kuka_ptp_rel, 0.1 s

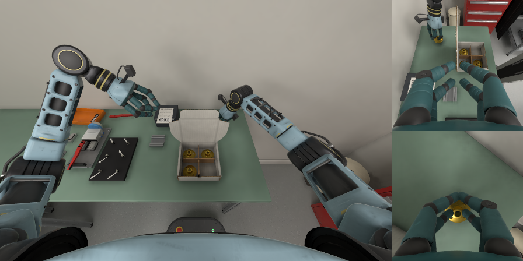R joints 56 25 -54 70 55 -77 88, 619 -141 897, 26 18 -95, 58 -82 0, 0, tips 19 -2 130, 19 7 131, -19 16 130, -19 -16 130. L joints 45 41 -19 103 97 -100 47, 470 154 1120, 0 -70 -71, -100 0 0, 7, tips 19 12 131, 19 -12 131, -19 -12 131, -19 12 131. Torso joints 740. Base. Head 0 52. Camera 130 1 1433, 61 0 -79, 0 -100 0

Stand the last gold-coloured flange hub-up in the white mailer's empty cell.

R: PTP_REL {A1 0.59, A2 0.09, A3 0.43, A4 0.56, A5 0.22, A6 -1.11, A7 0.22}
L: GRIP(7.1)
